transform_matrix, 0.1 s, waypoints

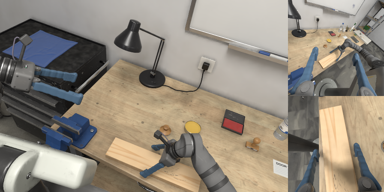R 403 -166 36, 3 53 -85, 100 -6 -1, 124. L 335 97 434, 47 -76 -45, -76 -61 24, 124. Camera -64 -210 891, 69 16 -71, 31 -95 9
right matrix: 0.056 0.998 0.027 0.403 0.847 -0.061 0.528 -0.166 0.528 -0.007 -0.849 0.036; gripper: 0.124
left matrix: 0.456 -0.757 0.468 0.335 -0.227 -0.607 -0.762 0.097 0.861 0.241 -0.448 0.434; gripper: 0.124

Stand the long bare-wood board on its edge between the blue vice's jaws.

right matrix: 0.052 0.998 0.038 0.403 0.841 -0.064 0.538 -0.166 0.539 0.004 -0.842 0.025
left matrix: 0.456 -0.757 0.468 0.335 -0.226 -0.607 -0.762 0.097 0.861 0.241 -0.448 0.434
